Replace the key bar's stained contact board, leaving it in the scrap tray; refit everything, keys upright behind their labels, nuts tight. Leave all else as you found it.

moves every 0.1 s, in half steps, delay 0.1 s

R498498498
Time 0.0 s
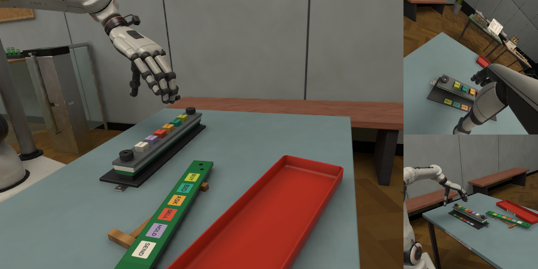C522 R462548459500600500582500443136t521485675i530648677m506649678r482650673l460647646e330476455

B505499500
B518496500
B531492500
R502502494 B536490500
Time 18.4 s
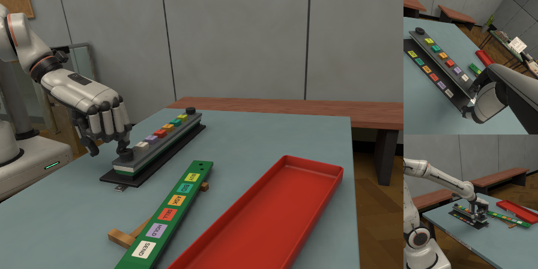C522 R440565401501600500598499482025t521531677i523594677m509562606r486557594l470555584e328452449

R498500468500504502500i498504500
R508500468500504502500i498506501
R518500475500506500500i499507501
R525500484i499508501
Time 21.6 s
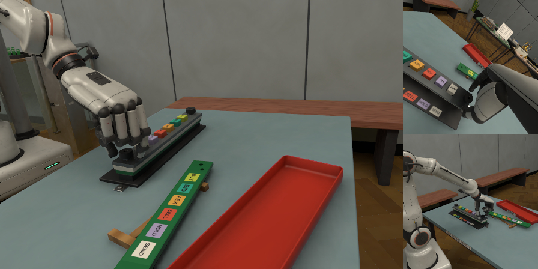C522 R454565397500600500592500461029t521531677i522602678m509562606r486557594l470555584e338451443

hold
Rt500503500i500499500
Rt500505500i500496500
Rt500505500
Rt500505500
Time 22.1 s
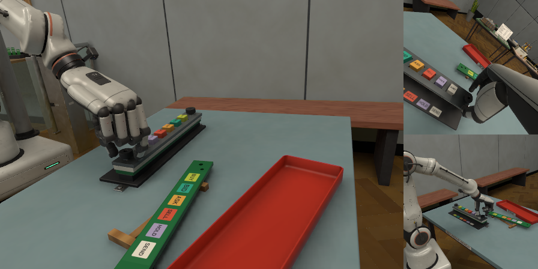C522 R454565397500600500592500461025t521535677i522600678m509562606r486557594l470555584e338451443

Rt500504500i500496500
Rt500504500
Rt500504500i500496500
Rt500505500i500496500
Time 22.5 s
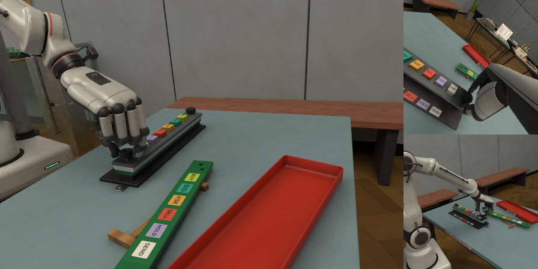C522 R454565397500600500592500461018t522540677i522596678m509562606r486557594l470555584e338451443

Ri499496500
Rt500499500i500496500
Ri500496500
Ri500495500
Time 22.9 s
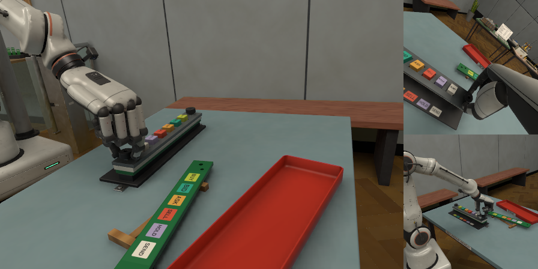C522 R454564397500600500592500461014t521541677i522592678m509562606r486557594l470555584e338451443

Rt500506499i500498500m500500499
Rt501511498i501495499m500500496r500500497l500501498
Rt501515496i501492497m500499495r500500496l501500496
Rt501513497i501490497m500500495r500500496l501501496
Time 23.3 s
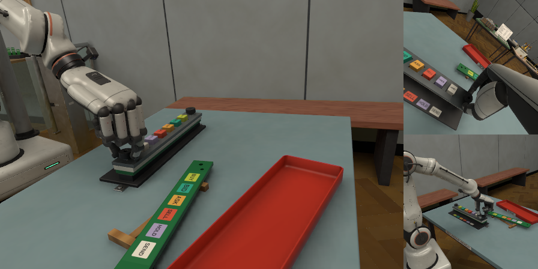C522 R454564397500600500592500461012t521543677i522590678m509562602r486557591l470556582e338451443

Rt501513497i501489497m500500495r500500496l501501496
R500498500m500500495r500500496l501501496
Rm500500496r500501496
Rm500500496r500501496l500501497
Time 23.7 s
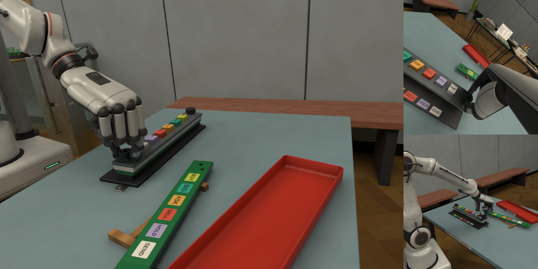C522 R454565397500600500592500461011t521543677i522590678m509562597r486557587l470557578e338451443

Rm500500496r500501496l500500497
R500498500502498500500
R500496500502490500500m500500496r499501496l500501497
R500496498500480500500
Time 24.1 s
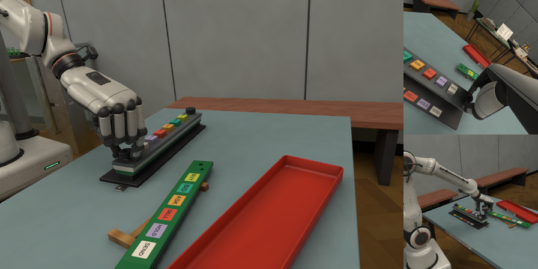C522 R454564397500600500593501463011t521543677i522590678m510562593r486558583l470557575e339451443

R498494498500474500500t502513497m500501497r499502498
R500494500500476498500m499502498r500502499l500501499
R500494500500486498500
Rr500502499
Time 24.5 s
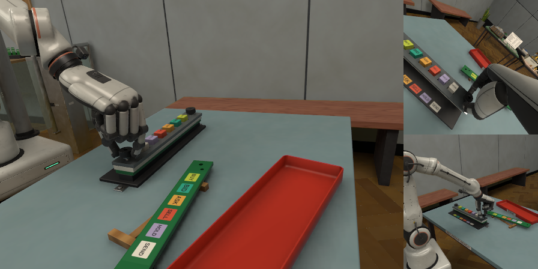C522 R454564397500600500598500479012t521543677i522590678m509564589r486560580l469559573e339451442

R498498500502498500500
hold
hold
R498486498
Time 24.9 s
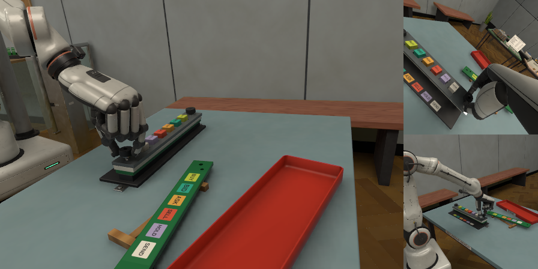C522 R454563397500600500598500480012t521543677i522590678m509564589r486561580l469559572e340451442

R502474502500502500500
R519470515500504500500
R540474531500506500500
R559482546500508500500
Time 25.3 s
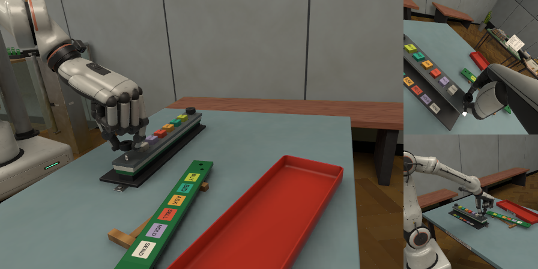C522 R457558399500600500598500478012t521544677i522591678m509564589r486561580l469559572e339451443

R573488557500510500500
R576494561500512500500
R576496561500512498500
R578498561500514496500
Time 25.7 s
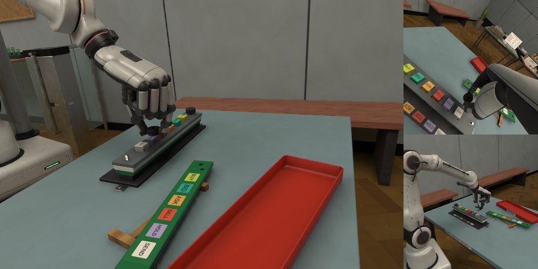C522 R475556413499600500595501469012t521544677i522591678m509564589r486561580l469559572e349452441

R576500559500514498500
R574508559500514498500
R573518557500514496500
R569536554500512496500
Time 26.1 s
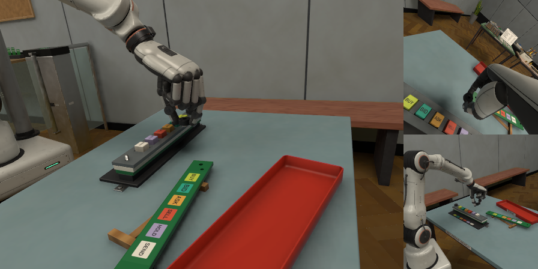C522 R490558425499600500592501460012t521544677i522591678m509564589r486561580l469559572e364455442

R557552546500512498500
R538568532500510498500
R521572517500508498500
R508558504500506498500t503512497
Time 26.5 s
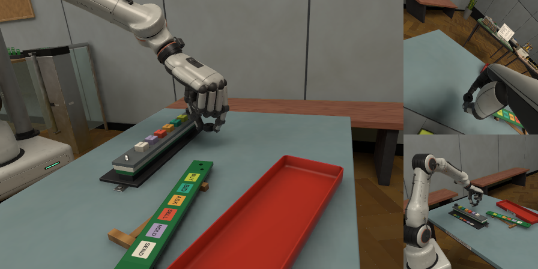C522 R502571434499600500588501453012t521544677i522591678m509564589r486561580l469559572e378461444

R500540500t502509498i501491498
R494518500t500503499i500497499
R496506500t499500500i500501500
Rt499499500i500501500
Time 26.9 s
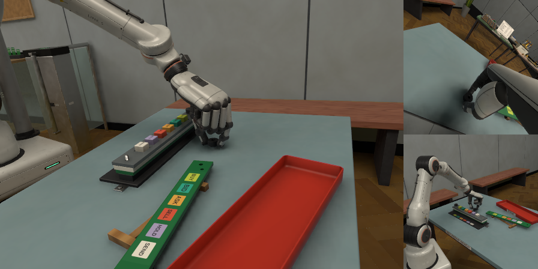C522 R503578434500600500587500451013t522543677i521591678m509564589r486561580l469559572e381463445

Rt500498500i500502500
R496498498t500497500i500502500
Rt500494500i500505500m500499502r500499502l500499502
Rt500493500i500507500m500500503r500500505l500500504
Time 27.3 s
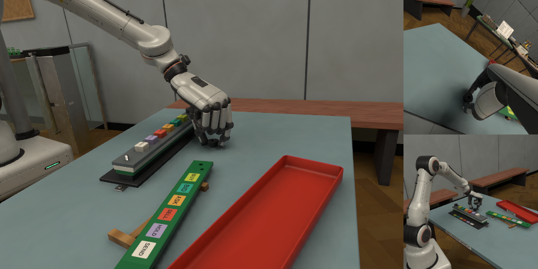C522 R503579434500600500587500451019t521539677i521595678m509564589r486561580l469559573e381463445

Ri500505500m500498510r500498505l500498504
R498496500i500502500m500500508r500497509l501497508
R498482500m500499506l501498505
R498466500m500500503r500499507l500500504
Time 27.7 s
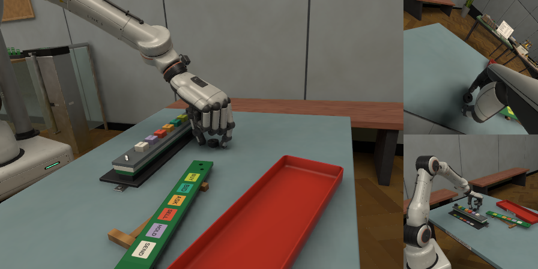C522 R503577434500600500587500451026t521534677i521600678m509563598r486557589l469556581e380462445

R496444502502504498500m500500503r500500503l501500502
R494428508500506500500m500500503r500500503l501499504
R488418525500506500500m500500503
R479422545500510500500m500500503
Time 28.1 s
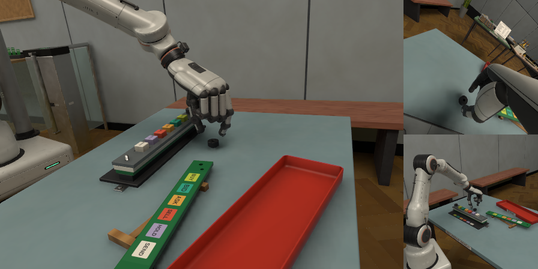C522 R501563437501600500585500448025t521534677i522600678m509562601r486557593l470556584e374459445

R470440566500512500500m500500503
R465460584500512502500m500500503
R460484590500512502500
R460496594500512502500m500500502
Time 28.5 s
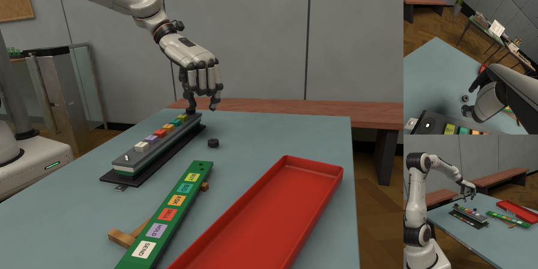C522 R496554451501600500581499441025t521534677i522600678m509562604r486557594l470556585e368457450

R460504592500510502500
R465510584500508502500
R474520558502506502500
R484524533
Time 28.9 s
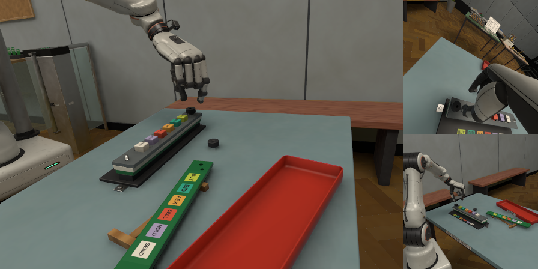C522 R488555470501600500576499435025t521534677i522600678m509561605r486557594l470556585e367457455

R491518513
R496510504
hold
R498502498
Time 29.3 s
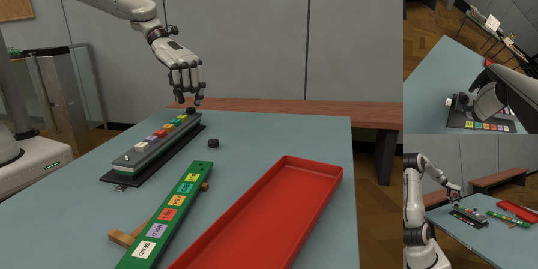C522 R487559473500600500576500435025t521534677i522600678m509561605r486557594l470556585e367457455

hold
hold
hold
R500510496
R502520494
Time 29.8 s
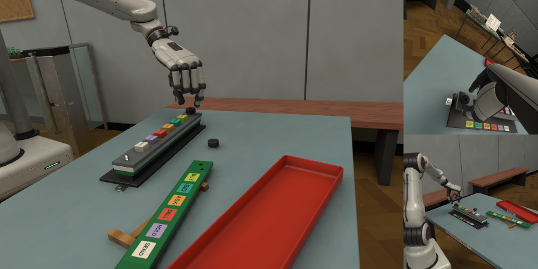C522 R487559473500600501576500435025t521534677i522600678m509561605r486557594l470556585e368457456

R500526496
R498524498
R498514498
R498504500
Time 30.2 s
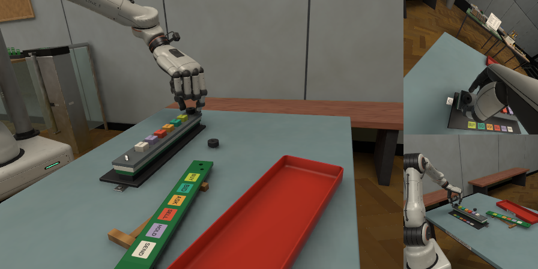C522 R487565472500600500576500435025t521534677i522600678m509561605r486557594l470556585e370458456

hold
Rt500503500i500496500
Rt500506500i500494500
Ri500494500
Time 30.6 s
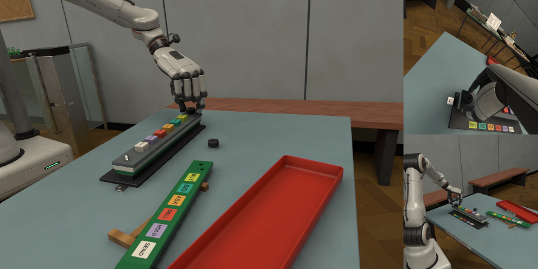C522 R487565472500600500576500435023t521535677i522598678m509561605r486557594l470556585e370458456

Rt500505500i500493500
Rt500505500i500494500
Ri500493500
Rt500500499i500497499
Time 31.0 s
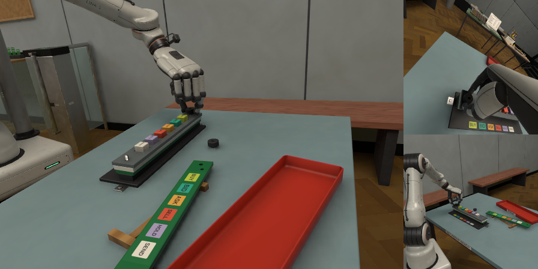C522 R487565472500600500576500435014t521541677i522591679m509562606r486557594l470556585e370458456

Rt501509498i501489497m500500498r500500498l500500498
Rt502518495i503481494m500499495r500500496l501500496
Rt502525492i504475491r500500496
R498498500500496500500m500500495r500500496l501501496
R498498500500472500500t502525492i504474491m500500495r500500496l501501496
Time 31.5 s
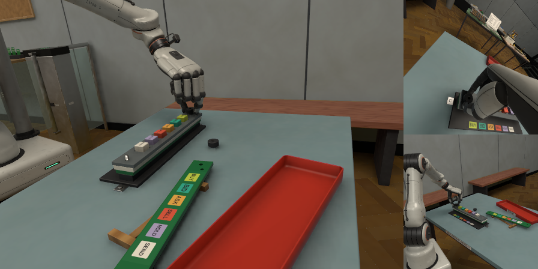C522 R487565472500600500576500435010t521543676i522589678m509561601r486557590l470556581e370458456

R498496498500446500500r500500496
R496498500500436500500m500500496r500501496l500501497
R496498500502438500500m500500496r500501496l500501497
R496498498502448498500
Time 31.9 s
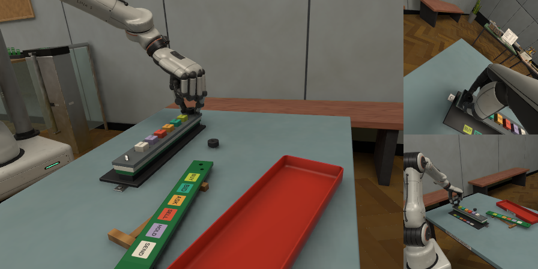C522 R487565472499600499595500469010t521543676i522589678m509562596r486557585l470557577e364456451

R496498498502458498500m500500496r499501496l500501497
R496498500502464500500
R496498500502466500500m500501497r499501497l500501498
R496498498502476500500
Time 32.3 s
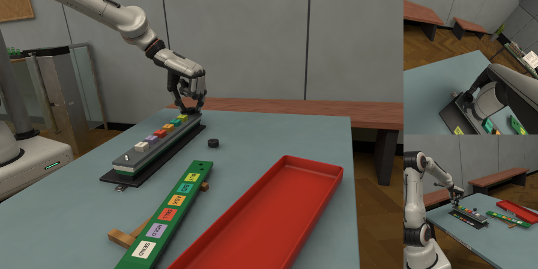C522 R487565472500600499600500501010t521543676i522589678m510562592r486558581l469558574e363455449

Rm500502498r500502499l500501499
R496498498502498500500
hold
Rr499502499
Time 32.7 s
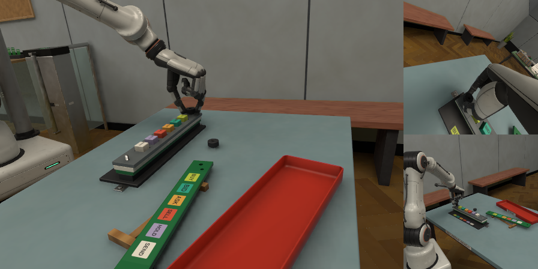C522 R487565472500600500600500508012t521543676i522589678m510564590r486560580l469560573e363455448

Rt502522493i504477492
Rt501510497i502489497r500500499
R496498500500498500500t500499500i500501500r501499500
hold
R498498500500502500500t500498500i500501500
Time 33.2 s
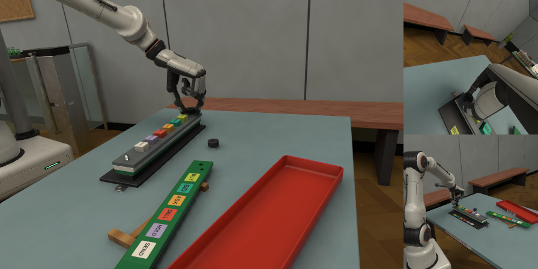C522 R487565472500600500600500509014t522542676i522591679m510564589r486560580l469560572e363455448

Rt500498500i500501500
R498498500500498500500t500496500i500503500
R496498498500498500500t500491500i500511499m500497505r499500505l501498505
R498500498500502500500i500509499m500496507r499498505l500498504
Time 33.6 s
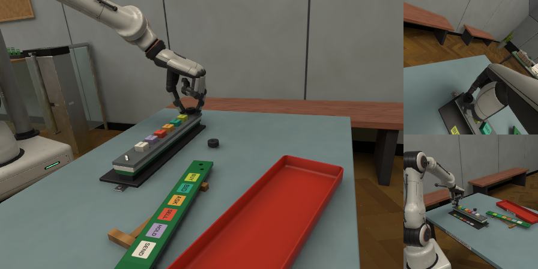C522 R487565472500600500600500509018t521539676i522593679m510564590r486560580l469559572e363455448

Rm499499512r500498510l501497508
R498500500500498500500m499500509r500499506l500499505
R482498475500498500500m499502508r500500505l500501504
R462498443500502500500m500500503r500500503l500500502
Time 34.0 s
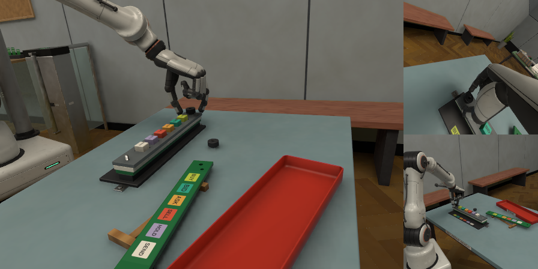C522 R486566470500600500600500509029t521532676i522603678m509561603r486558590l469557581e362455448

R443498456502504500500i500498500m500501503r500500503l501500502
R432498496502504500500r500500503
R459498513500504500500r500499502l501500502
R504498506498504502500l500499502
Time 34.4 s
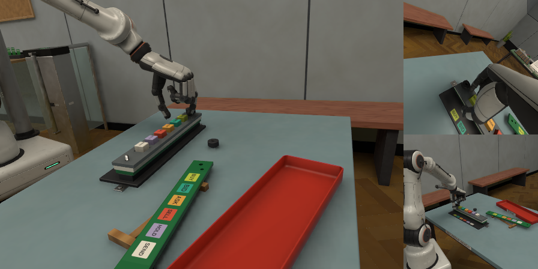C522 R475565466501600501600499506029t521532676i521602678m509562605r486558593l469557583e351452446

R528500504498504504500
R532498508500504502500l500499501
R527498520500504500500i500502501
R520498527l501500500
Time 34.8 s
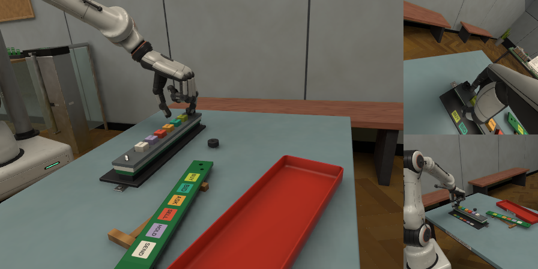C522 R480565467500600500600500502028t521532676i521601678m509562605r486557594l469556585e357453447

R512498535500502500500
R500500538500504500500
R488500535i501493499
R478500531500502500500i501491499
